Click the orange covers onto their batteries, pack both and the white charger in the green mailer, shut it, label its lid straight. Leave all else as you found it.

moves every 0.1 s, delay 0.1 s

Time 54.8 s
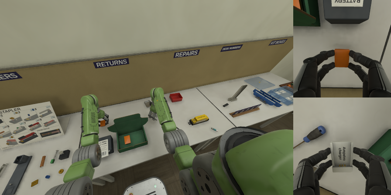C545 R522676368500600501440500420051t519467646i518533646m482533646r482467646e538622294 L415676351500600500404500472032t518523645i518476645m482475646r482523645e437628279

R506489447499516499500
R489492449499515499500
R475496455499516500500
R463501464499517500500
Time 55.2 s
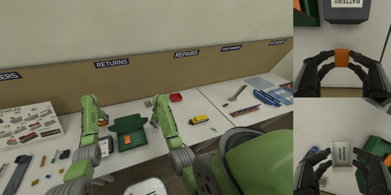C545 R524672350500600502425501433051t519467646i518533646m482533646r482467646e542625276 L415676352500600500404500472032t518523645i518476645m482475646r482523645e437628280

R454505472498517500500
R449507480499515500500
R447507484499514501500
R449507487499513501500
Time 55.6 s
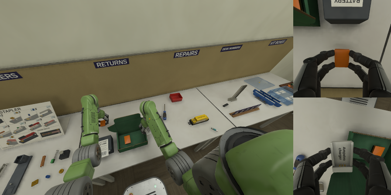C545 R503674337501600501411501455051t519467646i518533646m482533646r482467646e539629270 L415676352500600500404500472032t518523645i518476645m482475646r482523645e437628279

R453507488500512501500
R463506490500509501500
R474503493500506501500
R487501496500504501500
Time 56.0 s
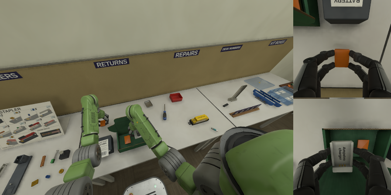C545 R485676333501600500405501470051t519467646i518533646m482533646r482467646e533631274 L415676352500600500404500472032t518523645i518476645m482475646r482523645e437628279

R496500498
hold
hold
hold
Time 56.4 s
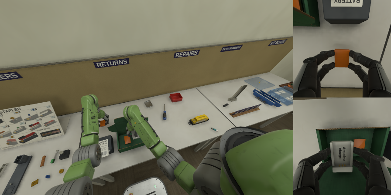C545 R482677332500600501404500472051t519467646i518533646m482533646r482467646e531632274 L415676352500600500404500472032t518523645i518476645m482475646r482523645e437628279

hold
R501500500
hold
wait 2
R501510498
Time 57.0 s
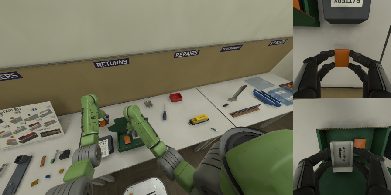C545 R483677332500600500404500472051t519467646i518533646m482533646r482467646e531632274 L415676352500600500404500472032t518523645i518476645m482475646r482523645e437628279

R501521498500499500500
R501531498
R501534498
R501531499
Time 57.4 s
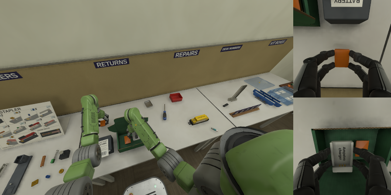C545 R483685332500600500404500471051t519467646i518533646m482533646r482467646e532635274 L415676352500600500404500472032t518523645i518476645m482475646r482523645e437628279

R501524499
R501517499
R501512499t500510498i500485497m500485497r500515497
R501506499t500503499i500495499m500495499r500505499
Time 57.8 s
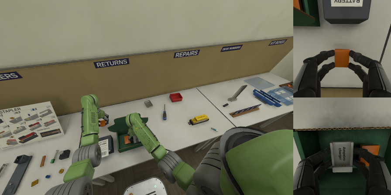C545 R483696332500600500404500471051t519467646i518533646m482533646r482467646e532639273 L415676352500600500404500472032t518523645i518476645m482475646r482523645e437628279

R501502499t500499500i500501500m500501500r500499500
Rt500499500i500501500m500501500r500499500
Rt500498500i500502500m500502500r500498500
Rt500498500i500502500m500502500r500498500
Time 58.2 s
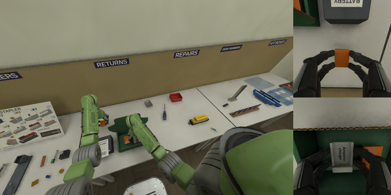C545 R483698332500600501404500471054t519465646i518535646m482535646r482465646e532639273 L415676352500600500404500472032t518523645i518476645m482475646r482523645e437628279

Rt500497500i500503500m500503500r500497500
Rt500498500i500503500m500503500r500498500
Ri500503500m500503500
hold
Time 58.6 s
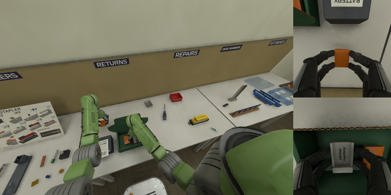C545 R483698332500600500404500471059t519462646i518537646m482537646r482463646e533640272 L415676352500600500404500472032t518523645i518476645m482475646r482523645e437628279

hold
R500499499i500500501
R500492499i500499500 L500497492
R500481499i500499500 L498495482
R501466499m500499500 L497492469
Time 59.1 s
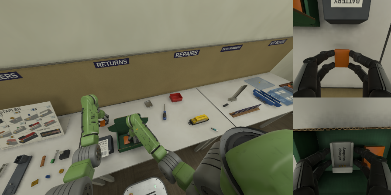C545 R483698332500600500404500471061t519462646i518539647m482539646r482462646e532639272 L415676352500600500404500472032t518523645i518476645m482475646r482523645e437629278

R502453499 L496489456
R511455501500493500500t500505500i500495500m500495500r500505500 L499489449
R524470504501482501500t500511500i500489500m500489500r500511500 L507490448
R534481506501473502500t500512500i500488500m500488500r500512500 L520493456
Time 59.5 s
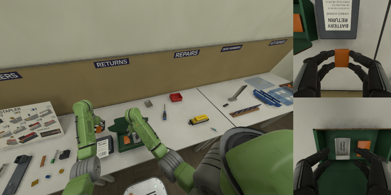C545 R483682332499600501405500470060t519462646i518538646m482538646r482463646e533634273 L414672337500600501404500472032t518523645i518476645m482475646r482523645e439634265

R538482507501468502500t500511500i500488500m500488500r500512500 L537497469
R537477507501466502500t500510500i500489500m500488500r500511500 L549502484499500500500
R533471506502466502500t500507498i500489497m500490497r500510497 L553506497
R526466510502466502500t500501500i500499500m500499500r500501500 L553508506
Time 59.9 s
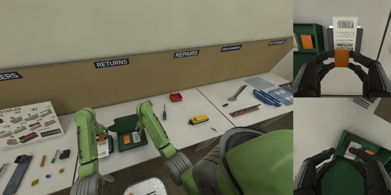C545 R499672336495600501429497430030t519477646i518523647m482524646r482477646e539630270 L427670321500600501404500472032t518523645i518476645m482475646r482523645e446636251

R520463517501467502500t500500501i500499500m500500501r500500501 L553509510
R513465523501467502500t500510497i500485495m500485495r500515495 L552509510
R506470526502466502500t500500501i500500501m500500501r500500501 L551508510
R502475528502466502500t500505498i500493498m500493498r500507498e494480530 L544507508
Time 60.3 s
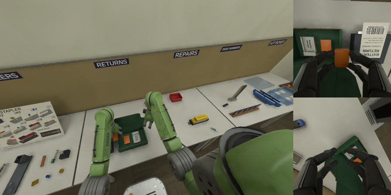C545 R508657342490600500471497404019t519482646i518517645m482518646r482483645e540619274 L450674324499600500404499472032t518523645i518476645m482475646r482523645e452639253

R500477530502468503500t500496502i500507503m500506503r500493503 L533505506
R498479527502473503500 L520503503
R497483520502480502500
R498491511501489501500 L501499499
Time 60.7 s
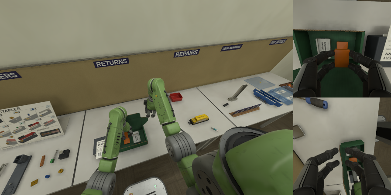C545 R508647353487599497512499401015t519484646i518515645m482515646r482485645e537608286 L464676327499600500404499472032t518523645i518476645m482475646r482523645e456640256

R499496503501496500500m500501500
hold
hold
hold
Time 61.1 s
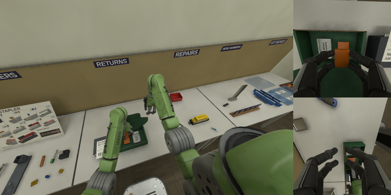C545 R507644358487599496527500404020t519482647i518518647m482518647r482482647e537606290 L465676327500600500404500472032t518523645i518476645m482475646r482523645e456641256

L500501499
L499511499
L498522500
L498528500501499500500
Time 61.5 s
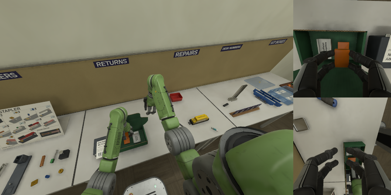C545 R507644358487599497526500404020t519482647i518518647m482518647r482482647e537606290 L465678327500600500404500472032t518523645i518476645m482475646r482523645e456642255

L499527499
L500521499
R500499499 L501515499t500484494i500524491m500524491r500474489
Lt500494498i500509498m500509498r500491497
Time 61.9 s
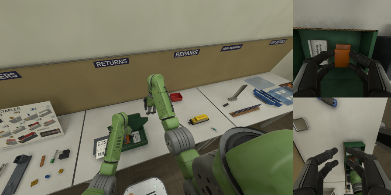C545 R507644358487599497526500404020t519482647i518518647m482518647r482482647e537606289 L464689328500600500404500471032t518523645i518476645m482475646r482523645e456646253

L500502499t500501500i500499500m500499500r500501500
Lt500501500i500499500m500499500r500501500
Lt500502500i500499500m500499500r500501500
Lt500502500i500499500m500499500r500501500
